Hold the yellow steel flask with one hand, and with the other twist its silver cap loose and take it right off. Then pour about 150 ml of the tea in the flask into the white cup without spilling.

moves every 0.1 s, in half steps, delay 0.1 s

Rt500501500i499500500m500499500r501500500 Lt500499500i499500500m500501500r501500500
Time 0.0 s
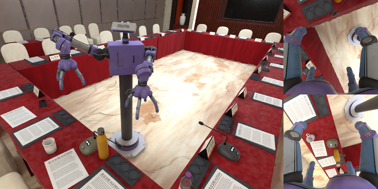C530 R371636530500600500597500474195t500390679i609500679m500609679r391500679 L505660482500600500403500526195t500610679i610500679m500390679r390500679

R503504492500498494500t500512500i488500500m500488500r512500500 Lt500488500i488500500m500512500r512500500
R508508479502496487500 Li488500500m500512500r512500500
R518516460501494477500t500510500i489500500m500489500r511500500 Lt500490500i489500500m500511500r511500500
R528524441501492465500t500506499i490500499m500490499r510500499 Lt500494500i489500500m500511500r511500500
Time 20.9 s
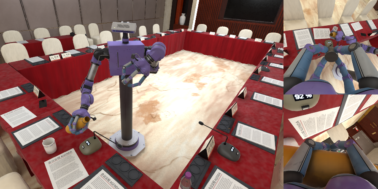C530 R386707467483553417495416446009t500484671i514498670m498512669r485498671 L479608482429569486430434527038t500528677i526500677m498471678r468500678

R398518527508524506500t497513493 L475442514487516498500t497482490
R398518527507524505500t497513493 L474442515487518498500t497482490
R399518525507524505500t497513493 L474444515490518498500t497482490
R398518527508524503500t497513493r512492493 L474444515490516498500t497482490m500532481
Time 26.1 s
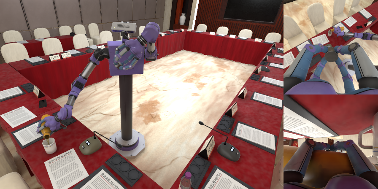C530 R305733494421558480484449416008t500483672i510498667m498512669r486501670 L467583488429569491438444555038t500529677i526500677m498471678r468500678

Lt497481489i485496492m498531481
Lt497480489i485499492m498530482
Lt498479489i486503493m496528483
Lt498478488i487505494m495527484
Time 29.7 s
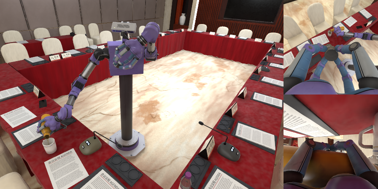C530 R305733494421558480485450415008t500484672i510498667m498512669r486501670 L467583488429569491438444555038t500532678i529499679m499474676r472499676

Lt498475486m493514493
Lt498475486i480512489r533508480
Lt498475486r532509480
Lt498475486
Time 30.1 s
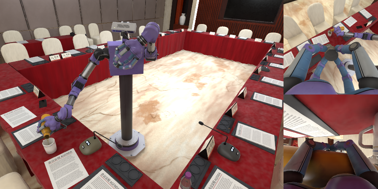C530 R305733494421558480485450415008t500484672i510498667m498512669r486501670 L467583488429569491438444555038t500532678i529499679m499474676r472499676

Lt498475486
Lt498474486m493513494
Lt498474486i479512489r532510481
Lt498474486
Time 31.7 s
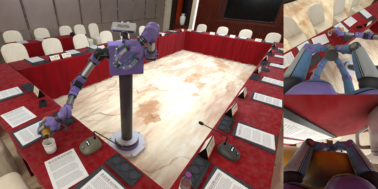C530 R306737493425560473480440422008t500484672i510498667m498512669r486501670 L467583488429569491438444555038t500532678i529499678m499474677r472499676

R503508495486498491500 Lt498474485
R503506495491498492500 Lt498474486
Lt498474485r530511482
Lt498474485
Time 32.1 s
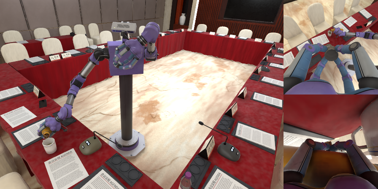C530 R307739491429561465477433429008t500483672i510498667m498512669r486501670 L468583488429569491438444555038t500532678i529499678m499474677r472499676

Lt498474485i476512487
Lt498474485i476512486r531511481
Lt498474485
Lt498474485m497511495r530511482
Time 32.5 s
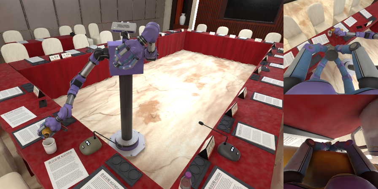C530 R307740491429561465477432430008t500483672i510498667m498512669r486501670 L467583488429569491438444555038t500532678i529499678m499474677r472499676

Lt498474485
Lt498474485
Lt498474485r531511482
Lt498474485
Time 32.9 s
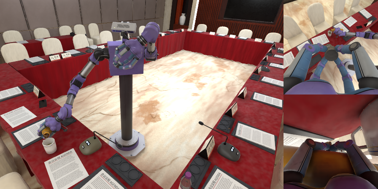C530 R307740491429561464477432430008t500483672i510498667m498512669r486501670 L467583488429569491438444555038t500532678i529499678m499474677r472499676

Lt498474485
Lt498474485r531511481
Lt498473485i475512485
Lt498473485
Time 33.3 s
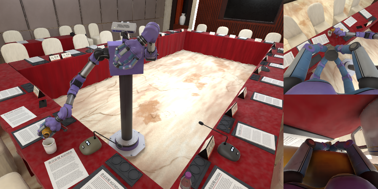C530 R307740491429561465477432430008t500483672i510498667m498512669r486501670 L467583488429569491438444555038t500532678i529499678m499474677r472499677

Lt498473485r530511482
Lt498473485m498510496
Lt498473485
Lt498473485
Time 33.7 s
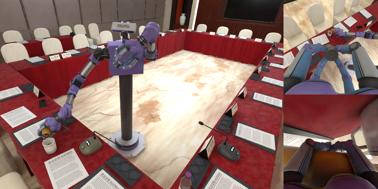C530 R307740491429561464477432430008t500483672i510498667m498512669r486501670 L467583488429569491438444555038t500532678i529499678m499474677r472499677

Lt498473485r531511481
Lt498473485
Lt498473485
Lt498473485
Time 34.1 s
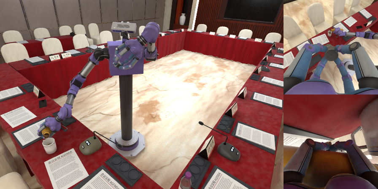C530 R307740491429561465477432430008t500483672i510498667m498512669r486501670 L467583488429569491438444555038t500532678i529499678m499474677r472499677

Lt498473485
Lt498473485i474511485r530511482
Lt498473485
Lt498473485
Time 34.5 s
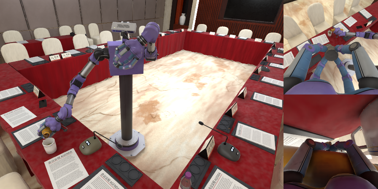C530 R307740491429561464477432430008t500483672i510498667m498512669r486501670 L467583488429569491438444555038t500532678i529499678m499474677r472499677

Lt498473485
Lt498473485r531511482
Lt498473485
Lt498473484i474512484
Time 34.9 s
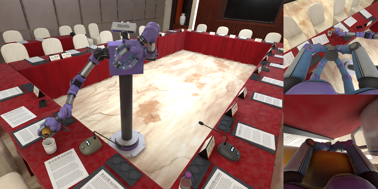C530 R307740491429561465477432430008t500483672i510498667m498512669r486501670 L467583488429569491438444555038t500532678i529499678m499474677r472499677

Lt498473484m498510495
Lt498473484
R501496499500500497500 L507504499t498473484
R503490497497500497500 L522514494497502497500t498473485
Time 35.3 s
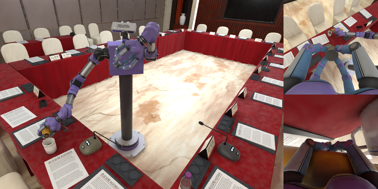C530 R307740491429561465477432430008t500483672i510498667m498512669r486501670 L467583488429569491438444555038t500532677i529499678m499474677r472499677

R504478496493500495500 L542528490495504494500t498473485m499510496
R506464492486498491500 L559540485492506491500t498473485
R511454488481498488500 L576554480489508488500t498473484
R514444485481498488500 L594564476488508487500t498473484
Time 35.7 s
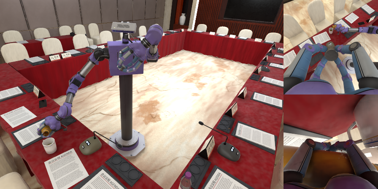C530 R308736490432561460474428435008t500483672i510498667m498512669r486501670 L476589486431572490438448559038t500532678i529499678m500474677r472499677

R516440488485496489500 L605572474487508485500t498473484
R518440490489494491500 L608572474487510485500t499473484
R526444490494492490500 L606572478485510484500t499473484
R539446487498490489500 L607572482487510482500t499473484
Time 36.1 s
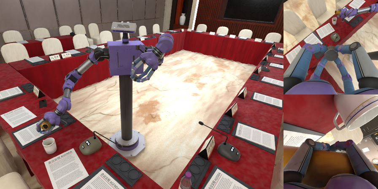C530 R311724487437560450470422445008t500483672i510498667m498512669r486501670 L497603481438577487437461567038t500532677i529499678m500474677r472499677

R556452482498484486500 L610572485488510484500t499473484
R572462479497480484500 L611572490488510484500t499473484i473511484
R584470477497476481500 L609574494490510482500t499473484
R591474473496474480500 L611572498491510481500t499473485
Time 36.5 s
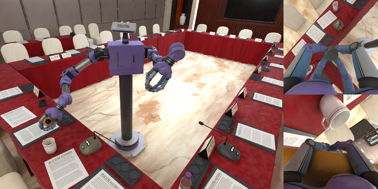C530 R321715484447562442469422445008t500483672i510498667m498512669r486501670 L517617477445582484439473575038t500532677i529499678m500474677r472499677

R588480473496474480500 L610570504491510481500t499473485r530511482
R587484474496476480500 L612568505490510482500t499473485
R581486476496476480500 L611570508493510483500t499473485
R574488477495478483500 L610568512493512483500t499473485r531511481
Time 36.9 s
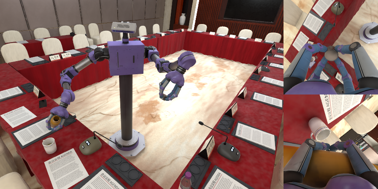C530 R342710477470565430468424443008t500483672i510498667m498512669r486501670 L545635477455588482443488581038t500532677i529499678m500474678r472499677

R569488479497480484500 L611568516493512483500t499473485
R569490479497480484500 L612568521494510481500t499473485
R568490480497480484500 L612568524494510481500t499473485r530511482
R568490480495480486500 L609566526494510481500t499473485
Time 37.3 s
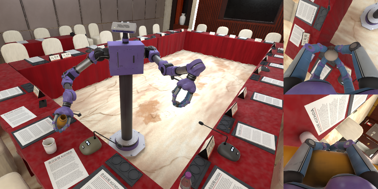C530 R358708472489564424467426442008t500484672i510498667m498512669r486501670 L569650481465592481450499587038t500532677i529499678m500474678r472499677

R569490479495480486500 L610566531494510481500t499473485
R568490480495480486500 L610566533496510480500t499473484r531511481
R566490478497480484500 L610564536496510480500t499473484
R566490478497480484500 L607564539496510480500t499473485
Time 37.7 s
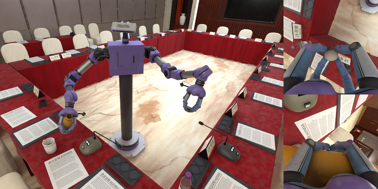C530 R374706467507561421468426441008t500484672i510498667m498512669r486501670 L593664487476595479458509590038t500532677i529499678m500474678r472499677

R568490480495480486500 L607564542496510480500t499473485r530511482
R568490480495480486500 L606564545496510480500t499473485
R568490480497480487500 L606562547497510479500t499473485
R568490477497482487500 L605562549497510479500t499473484r531511481
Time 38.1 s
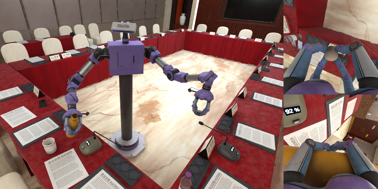C530 R387705463523556421468427439008t500484672i510498667m498512669r486501670 L613676494486597478466516593038t500532677i529499678m500474678r472499677

R566490478495482486500 L603562550497510479500t499473484
R568492480497480484500 L603564553497512476500t499473485
R568492480497480484500 L602566554497512476500t499473485r530511482
R569490476495480486500 L599568554497512476500t499473485m499510496
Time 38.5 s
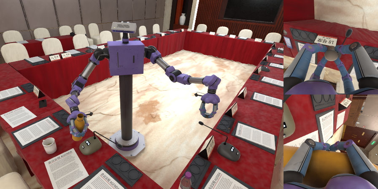C530 R402703458540549423469428438008t500484672i510498667m498512669r486501670 L636689504499597477476522595038t500532677i529499678m500474678r472499677

R574492475495480486500 L597570555499514474500t499473484
R585494472495478483500 L594572555499514472500t499473484r531511481
R590504471494476481500 L588578553497514473500t499473484
R588514470493476483500 L578588549497512476500t499473484
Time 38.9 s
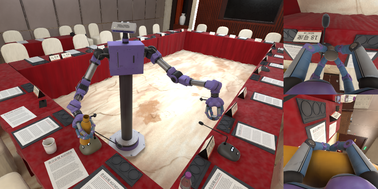C530 R421701452560538429470429436008t500484672i510498667m498512669r486501670 L661706518516596476493526596038t500532677i529499678m500474678r472499677

R580530472494476484500 L561594539498510480500t499473484
R569540476497480487500i492503496r515499492 L544596528498508486500t499473484
R558550481498484489500 L527594519499504490500t499473484
R545554487498488491500 L516588512499502493500t499473484
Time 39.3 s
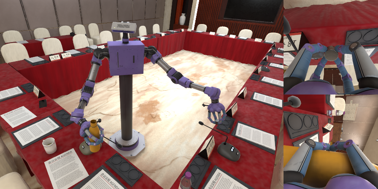C530 R439707446575525439471430435008t500484672i510498667m498512669r486501670 L675725526527593473505526596038t500532677i529499678m500474678r472499677

R532556491499492496500 L508580506t499473484
R519552494500494500500 L501572501t499473484i472512483m500510495
R513544497500496500500 L499560499t499473484
R507536496 L497548497t499473484
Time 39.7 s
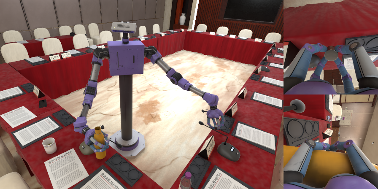C530 R447718444581519444472430435008t500484672i510498667m498512669r486501670 L678742528529592473507526596038t500532677i529499678m500474678r472499677

R506528498 L497534497t499473484
R503520497503500503500 L497524500t499473484
R501512499 L500514500499500499500t499473484
R500504500 Lt499473484r530512482
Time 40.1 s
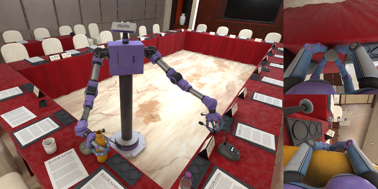C530 R448725443581518445472430435008t500484672i510498667m498512669r486501670 L678750528529592473507527596038t500532677i529499678m500474677r472499677

L499506501t499473485
Lt499474485
Lt499474485
R500498500 L500500500t499473485
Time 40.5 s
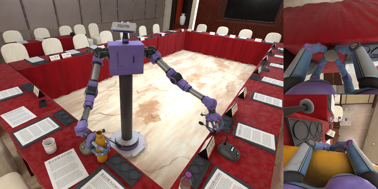C530 R448725443581519445472430434008t500484672i510498667m498512669r486501670 L678750528530591472507527596038t500531677i529499678m500474678r472499677

Lt499473485
Lt499473485
Lt499473485
R500498500 L500500500t499473485
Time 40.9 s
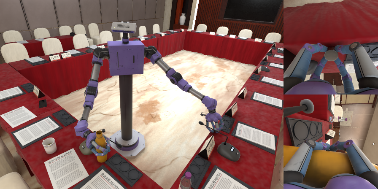C530 R448725443581519445473430434008t500484672i510498667m498512669r486501670 L678750528530591472507527596038t500532677i529499678m500474678r472499677

R500498500501500501500 Lt499473485
Lt499473484
Lt499473484
R500500500500500500500t500508496i494502497m502491495r511499494 Lt499481490i479507489m499507497r523507488
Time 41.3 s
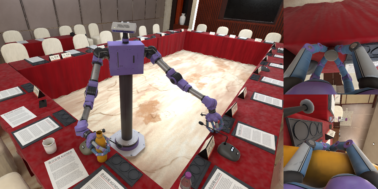C530 R448725443581520445473430434008t500484672i510498667m498512669r486501670 L678750528530591472507527596038t500532677i529499678m500474677r472499677

R500502500t500502499i498501499m501498499r503499499 L500504500t500494497i494503497m500502499r507503497
R499504499t500499500i501500500m501502500r498499500 L500506500t500501500i501500500m500499500r499500500
R500506500499500501500t500497500i503500500m501504500r496499500 Lt500503500i503501500m500497500r497501500
Rt500494500i506501501m502506501r495499500 L499506501t500505500i506501500m500494500r494501500
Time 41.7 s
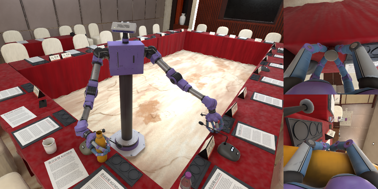C530 R448725443581519445472430434011t500483673i511498668m497513669r485501670 L678750528530591472507527596040t500532677i530499678m500473678r471498677

R499506501t500476504i528502508m502526507r475499506 Lt500515501i516501500m500481500r484502500
Rt500464504i549503509m503540508r455499507 Lt500514501i514501501m500483501r484502501
Rt500453504i562502507m503563505r446499506 Lt500510502m500488501r489501501
Rt500460502i549501503m502552502r457500503 Lt500506502i506501501r497500501
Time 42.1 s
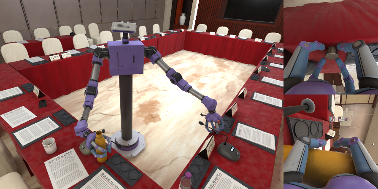C530 R448725443581519445473429435056t500460676i535499675m499536675r462500675 L678750528530591472507527596065t500543677i541499678m500458678r458500678

Rt500476501i525500501m500528501r476500501 Li503501501m500500501
Ri507500501m499506501 Lt500499500i496500499m500506498r506500498
Lt500494498i490500497m500512496r511500496
Lt500493498i489500497m500512496r512500496
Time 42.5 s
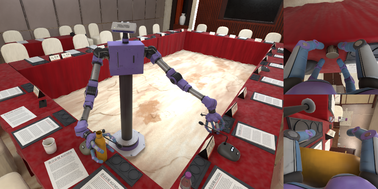C530 R448725443581519445473429435141t500421678i581500678m500582678r421500679 L678750528530591472507527596070t500545678i544500678m500456679r455500678

Rm500499500 Lt500502502i505500502m500495502r495500502
hold
Lt500506502i510500503m500490503
Lt500506502
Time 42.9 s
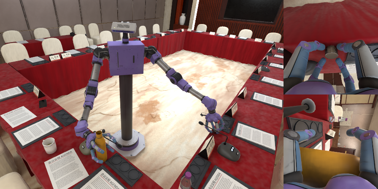C530 R448725443581519445473429435139t500421678i580500679m500580679r421500679 L678751528530591472507527596060t500541677i539500677m500461677r461500677

Li505500501
L499502501t500505501i506500501
Lt500506501
R499500501 Lt500505501i505501501
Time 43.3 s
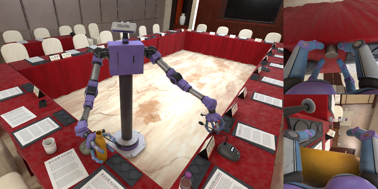C530 R448725443581519445473429435139t500421678i580500679m500580679r421500679 L678750528530591472507527596070t500544679i544500678m500454679r454500679

R497498503501498501500 L501504501
R496498504503496503500 L501502501
R493498504503496503500 L500492503
R490498506504496504500 L500478503i503501501
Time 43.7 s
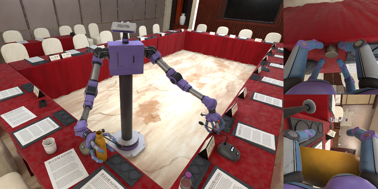C530 R448725444582520446474430434139t500421678i580500679m500580679r421500679 L678750527530591472507527596072t500547679i546500678m500454679r454500679

R488496511502494506500 L501462501t500499500i500500501
R487496512504492507500 L499452501t500497500i498500500
R482496513505492509500 L496440504499500499500
R478492514505490509500 L491430508496500496500
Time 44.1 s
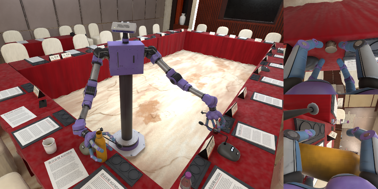C530 R446725446583524449479430432139t500421678i580500679m500580679r421500679 L678744528530591472507527596074t500548679i548501680m500454679r454500679

R468488521508486512500 L486424515492500494500
R456482523509484513500 L479426519491500492500i499499500
R443466524508486512500 L474424525489500488500
R434454522506488510500 L470426529488502487500
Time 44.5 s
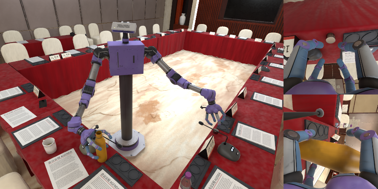C530 R438723450584535459492433426139t500421678i580500679m500580679r421500679 L675727531535588468508531595072t500546679i547500679m500454679r454500679

R428442518505490506500 L470434529487502488500
R426436513 L473444524488500489500
R427432511501496501500 L478456517492500494500
R427430514501496501500 L485468513495502497500
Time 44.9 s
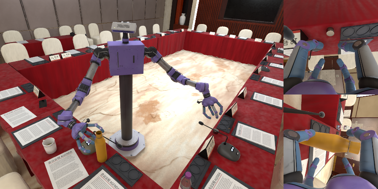C530 R426713454585540465499436424139t500421678i580500679m500580679r421500679 L669714536543582461512538592072t500546679i546500679m500454679r454500679

R434426516504496504500 L494484508497502497500
R442426519506498510500
R453430520508498512500
R463440519508498512500
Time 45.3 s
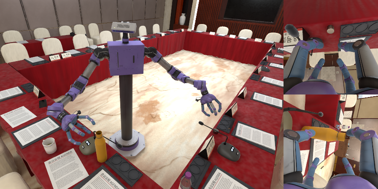C530 R409696458583545468504438422139t500421678i580500679m500580679r421500679 L666708538545579458514541590072t500546679i546500679m500454679r454500679

R475454514506498510500
R484468512507500507500
R493484507
hold
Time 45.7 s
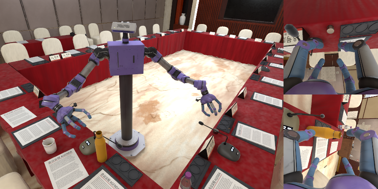C530 R404687461580552470508442419139t500421678i580500679m500580679r421500679 L667708538545579458514541590072t500546679i546500679m500454679r454500679

R500500500500498500500
hold
hold
hold
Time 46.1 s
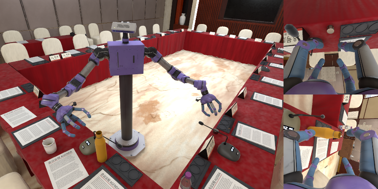C530 R403686462579554471509443418139t500421678i580500679m500580679r421500679 L667708538545579458514540590072t500546679i546500679m500454679r454500679

hold
hold
hold
hold
